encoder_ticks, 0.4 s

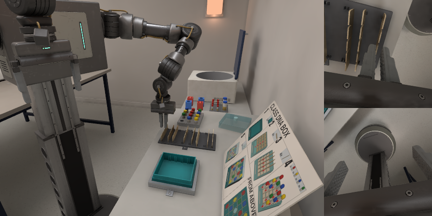R joints 139 19 -125 134 -47 22 -156, 380 -160 1242, 0 0 -100, -8 -100 0, 110. L joints 80 47 -123 125 -59 -27 -83, 340 310 933, 0 0 -100, -91 -41 0, 10. Torso joints 907. Base. Camera 895 -341 1391, -60 70 -39, 76 65 -3
3625,2268,621,3576,1509,2303,268,110,2964,2581,649,3475,1375,1735,1106,10,907,0,0,2048

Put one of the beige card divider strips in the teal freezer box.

3625,2269,620,3576,1509,2303,267,110,2920,2595,647,3437,1414,1714,1046,10,907,0,0,2048
